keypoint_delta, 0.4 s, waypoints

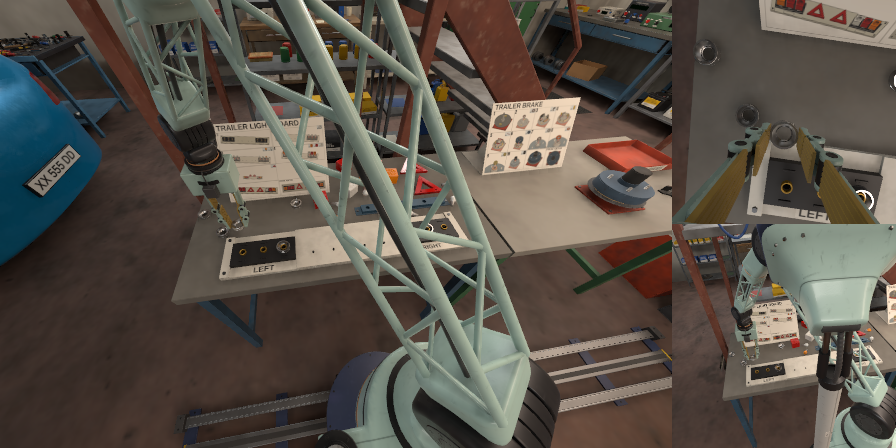R -349 596 506, -3 100 2, 99 2 16, 44. Base. Camera 675, 0 77 63, 100 0 0

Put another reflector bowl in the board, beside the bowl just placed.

R579496428514501497499498494
